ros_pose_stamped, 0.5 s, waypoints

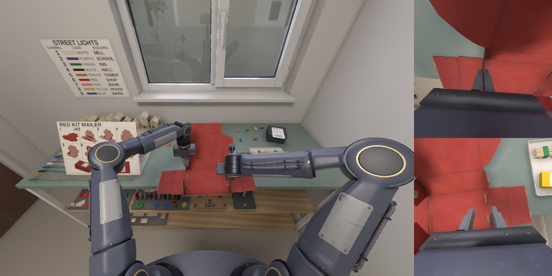R 474 -97 844, 52 0 -85, 0 -100 0, 40. L 550 115 806, -16 0 -99, 4 -100 0, 2. Base. Head 0 40. Camera 58 0 1412, 76 0 -65, 0 -100 0
right_pose: {position: {x: 0.4735, y: -0.0973, z: 0.8440}, orientation: {x: 0.963, y: -0.002, z: 0.270, w: 0.002}}
right_gripper: {position: 0.0396}
left_pose: {position: {x: 0.5500, y: 0.1145, z: 0.8060}, orientation: {x: 0.996, y: 0.019, z: -0.082, w: 0.001}}
left_gripper: {position: 0.0023}
base: {forward: 0.0000, left: 0.0000, turn_left: 0.000}
head: {pan: -0.001, tilt: 0.700}

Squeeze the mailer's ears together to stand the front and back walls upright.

right_pose: {position: {x: 0.4699, y: -0.1116, z: 0.7875}, orientation: {x: 0.947, y: -0.002, z: 0.321, w: 0.002}}
left_pose: {position: {x: 0.5404, y: 0.1127, z: 0.8011}, orientation: {x: 0.998, y: 0.002, z: 0.056, w: -0.001}}
left_gripper: {position: 0.0000}
base: {forward: -0.0001, left: 0.0000, turn_left: 0.000}
